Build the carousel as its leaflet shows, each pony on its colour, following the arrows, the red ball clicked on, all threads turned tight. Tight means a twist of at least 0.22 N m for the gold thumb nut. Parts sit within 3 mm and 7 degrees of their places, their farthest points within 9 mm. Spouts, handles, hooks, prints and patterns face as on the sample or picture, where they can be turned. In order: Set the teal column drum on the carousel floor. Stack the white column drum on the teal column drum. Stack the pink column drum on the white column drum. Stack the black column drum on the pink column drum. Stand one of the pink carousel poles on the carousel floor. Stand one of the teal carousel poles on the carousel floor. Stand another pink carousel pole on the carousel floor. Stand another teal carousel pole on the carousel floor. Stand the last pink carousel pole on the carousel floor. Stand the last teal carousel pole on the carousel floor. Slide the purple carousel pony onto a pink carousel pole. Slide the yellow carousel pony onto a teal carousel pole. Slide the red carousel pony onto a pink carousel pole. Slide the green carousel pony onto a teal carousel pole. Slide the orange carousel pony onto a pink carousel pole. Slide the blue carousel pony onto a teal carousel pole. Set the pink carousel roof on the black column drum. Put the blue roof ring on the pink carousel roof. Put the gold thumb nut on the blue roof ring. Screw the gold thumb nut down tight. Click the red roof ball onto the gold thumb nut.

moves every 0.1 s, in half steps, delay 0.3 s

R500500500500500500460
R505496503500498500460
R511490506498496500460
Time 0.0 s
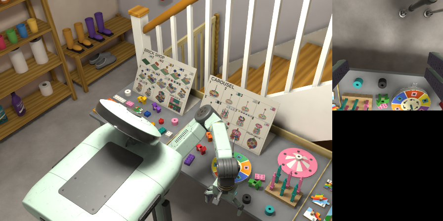C542 R535805447500600500417500556120e526766534

R523492512495490503460
R534502516491482506460
R543514520489476506460
R548520523487470507468
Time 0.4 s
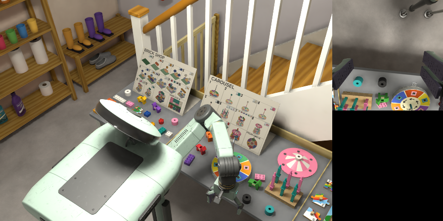C542 R538804448499600498415500553101e526766536

R548524523485468505500
R547524521483466506500
R548526523482466504500
R548528523482466504500
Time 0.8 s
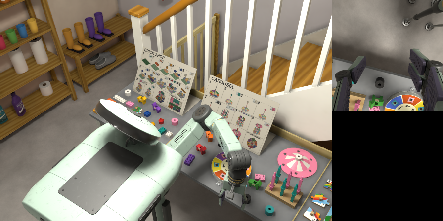C542 R547808453495599488406500535064e523772542

R547528521482466502500
R547528521482468502500
R545528521482468500500
R547530521484466499500
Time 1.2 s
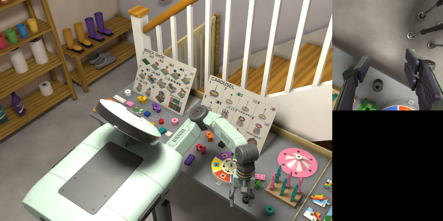C542 R557813457497597475401500511060e519780550

R545530521483466497500
R547530521483466497500
R545530521483468495500
R545530521482468493500
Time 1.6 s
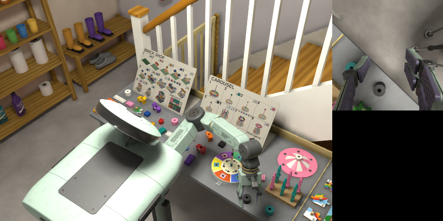C542 R567819461505593463401500487060e515788556

R545532521482466493500
R547532521484466493500
R545534521484466491500
R543534520486466491500
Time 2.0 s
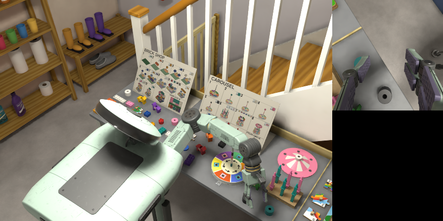C542 R578827466520586453408500461060e509795561

R539536521486468491500
R538536519488472490500
R529536514490480492500
R518532509495488495500
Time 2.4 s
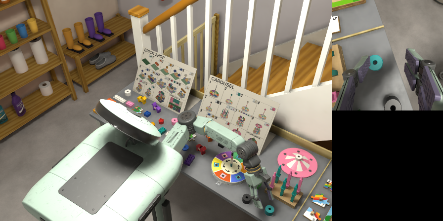C542 R586833470534580451418500443060e504802564

R509522504
R502510502
hold
R500500500
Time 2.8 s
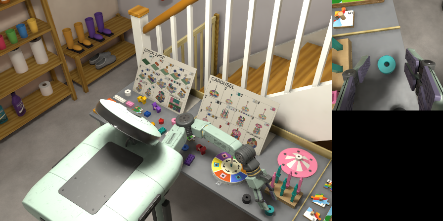C542 R590840472542576451424500435060e502807566

hold
R500506500
R500514500
R500528500
R500540500500500500490
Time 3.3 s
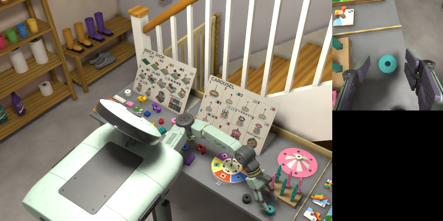C542 R590840472542577451424500435060e502807566

R500540500
R500530500
R500516500
hold
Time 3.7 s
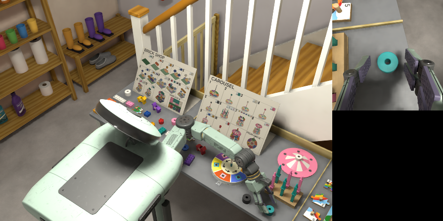C542 R590848472542577451424500435050e501810566

hold
R500500500500500500484
hold
hold
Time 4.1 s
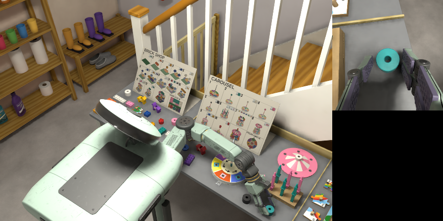C542 R590849472542576451424500435050e501812566

hold
hold
hold
R500500500500500500492
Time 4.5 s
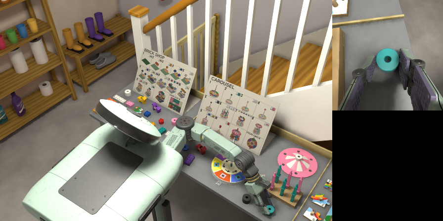C542 R590850472542576451424500435039e501812566

hold
hold
R498486502500500500504
R497470505500498500500
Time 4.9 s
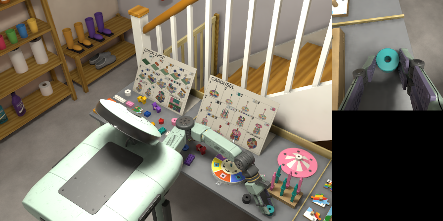C542 R590850472542576451424500435038e501812566

R489448518500494500500
R480430535500490500500
R471418551500484500500
R465416560500482500500e443464520
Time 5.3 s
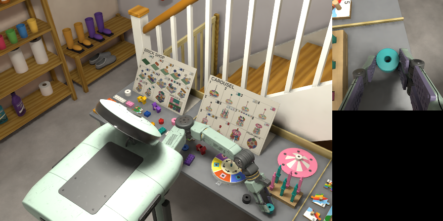C542 R589844474543576452426500433038e500808567

R464418566500480502500
R463420569500480502500
R461422569500480500500
R461422569500480500500
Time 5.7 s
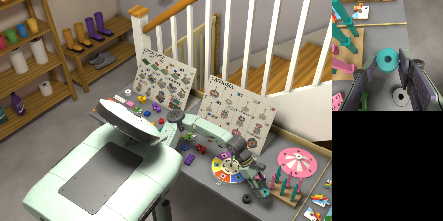C542 R583827486549577458434500424038e488800571

R461422569500480500500
R461422571500480500500
R461424571500480500500
R461424571500482500500
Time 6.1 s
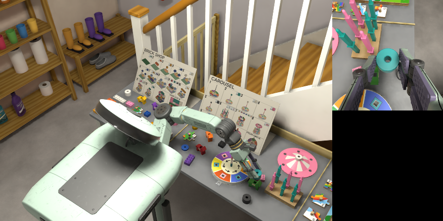C542 R574810500554577466446500416038e473793573

R461426571500482500500
R460428573500480500500
R463438571500482500500
R467452560500488502500
